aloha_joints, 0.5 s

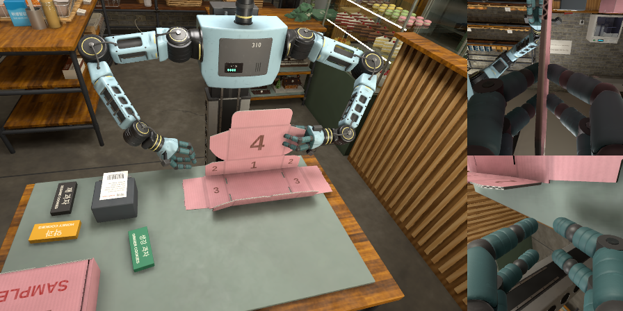R joints 64 90 -101 117 -45 46 -100, 317 -231 57, 1 77 -64, -1 -64 -77, 13, tips 19 -14 131, 19 15 132, -19 15 131, -19 -14 131. L joints 72 69 -109 106 5 57 -37, 372 108 169, -7 -100 -2, 100 -7 -3, 0, tips 18 7 129, 19 -5 130, -19 -6 130, -19 6 131. Torso joints 721. Base. Camera 1073 -290 776, -71 21 -67, 22 97 7
[1.255, 1.198, -1.904, 1.846, 0.079, 0.986, -0.649, 0.00, 0.018, 0.007, 0.129, 0.019, -0.005, 0.130, -0.019, -0.006, 0.130, -0.019, 0.006, 0.131, 1.111, 1.576, -1.771, 2.037, -0.781, 0.798, -1.749, 0.12, 0.019, -0.014, 0.131, 0.019, 0.015, 0.132, -0.019, 0.015, 0.131, -0.019, -0.014, 0.131, 0.721, 0.000, 0.000, 0.000]

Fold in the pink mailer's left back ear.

[1.255, 1.189, -1.910, 1.843, 0.062, 0.962, -0.651, 0.00, 0.018, -0.016, 0.114, 0.019, 0.032, 0.098, -0.019, 0.034, 0.097, -0.019, -0.035, 0.095, 1.132, 1.398, -1.747, 2.025, -0.875, 0.707, -1.549, 0.12, 0.019, -0.015, 0.131, 0.019, 0.015, 0.131, -0.019, 0.015, 0.131, -0.019, -0.015, 0.131, 0.720, 0.000, 0.000, 0.000]
